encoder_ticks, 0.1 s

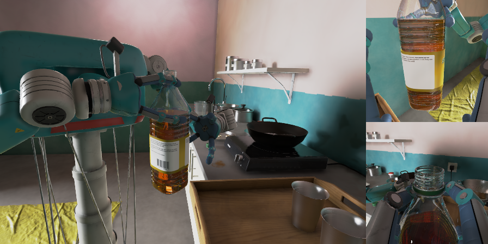R joints 46 17 -35 100 93 -39 95, 464 113 331, 6 100 0, 71 -4 -70, 80, tips 0 -25 129, 29 0 127, 0 69 125, -66 0 126. L joints 7 34 -3 110 -66 62 -113, 436 196 215, 26 -97 -1, -69 -19 70, 126, tips 0 85 116, 84 0 116, 0 -84 116, -84 0 116. Torso joints 593. Camera 809 -103 367, -78 58 -24, 59 81 2
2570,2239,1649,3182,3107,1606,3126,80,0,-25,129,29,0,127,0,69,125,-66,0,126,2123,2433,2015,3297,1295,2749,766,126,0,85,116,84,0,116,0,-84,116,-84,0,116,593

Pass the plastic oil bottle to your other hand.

2570,2240,1650,3182,3108,1606,3127,65,0,-20,128,23,0,126,0,60,128,-61,1,127,2122,2433,2015,3298,1295,2749,766,126,0,85,116,85,0,116,0,-85,116,-85,0,116,593
